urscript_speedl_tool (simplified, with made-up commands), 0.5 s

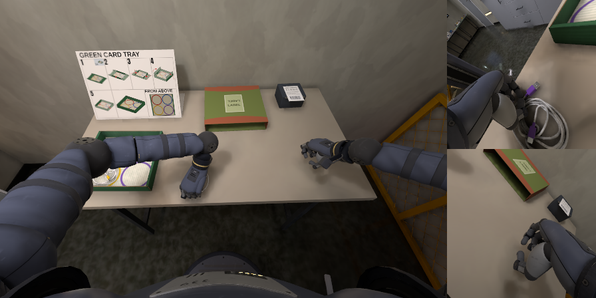R 320 593 370, 0 100 0, -37 0 93, 6, tips 17 32 106, 18 62 108, 7 43 74, -10 40 66, -21 39 59. L -118 663 279, 0 100 0, 50 0 86, 0, tips 18 -39 105, 19 -56 107, 6 -44 69, -10 -41 61, -22 -40 55. Base. Head 0 54. Camera 1461, 0 81 58, 100 0 0

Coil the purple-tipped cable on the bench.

right: speedl(in_tool([0.000, 0.000, 0.000, 0.00, 0.00, 0.00]), a=5)
right: rq_move(239)
right: set_thumb([0.000, 0.000, 0.000])
right: set_index([0.000, 0.000, 0.000])
right: set_middle([0.000, 0.000, 0.000])
right: set_ring([0.000, 0.000, 0.000])
right: set_little([0.000, 0.000, 0.000])
left: speedl(in_tool([0.000, 0.000, 0.000, 0.00, 0.00, 0.00]), a=5)
left: rq_move(234)
left: set_thumb([0.000, 0.010, 0.002])
left: set_index([0.000, -0.003, 0.000])
left: set_middle([0.000, 0.000, 0.002])
left: set_ring([0.000, 0.000, 0.004])
left: set_little([0.000, 0.001, 0.004])
set_base([0.000, 0.000, 0.000])
set_head([0.00, 0.00])
